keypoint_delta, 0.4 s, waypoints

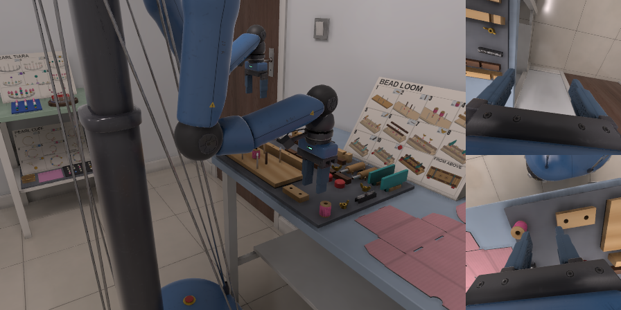R 203 436 825, -1 100 1, -51 -1 86, 42. L 87 330 1428, 0 100 0, -51 0 86, 94. Base. Camera 515, -1 39 92, 100 2 0

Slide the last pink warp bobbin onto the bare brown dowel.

R519513457502500497502502498 L501501500 B500499500
